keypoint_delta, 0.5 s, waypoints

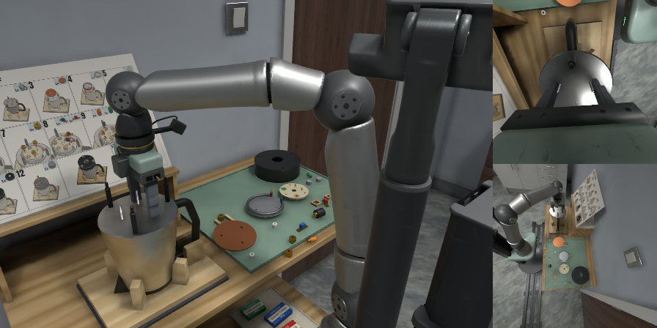R -205 412 645, -1 100 0, 65 0 -76, 66. Base. Camera 620, 0 45 89, 100 0 0

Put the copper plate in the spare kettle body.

R500496500472500534528501466 B500500500
